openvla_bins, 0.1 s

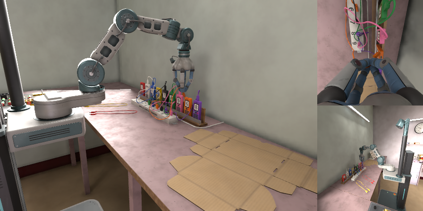R 126 -91 1086, 1 95 30, 98 6 -19, 0, tips 0 -9 161, 11 0 160, 0 10 160, -10 0 161. Base. Camera 416, 1 -95 -30

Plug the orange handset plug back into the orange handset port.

121 125 122 128 128 128 0 128 128 128 128 128 128 128 128 128 128 128 128 128 128 128
